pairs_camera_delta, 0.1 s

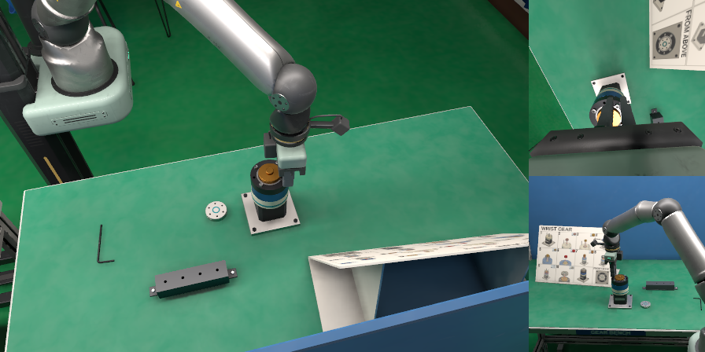R 45 1 857, 1 61 79, 8 79 -61, 12. Camera 827, -2 -61 -79

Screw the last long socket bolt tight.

position x=-1 y=+2 z=-1 rotation rx=+0.3 ry=+13.7 rz=+17.8 grip=-12
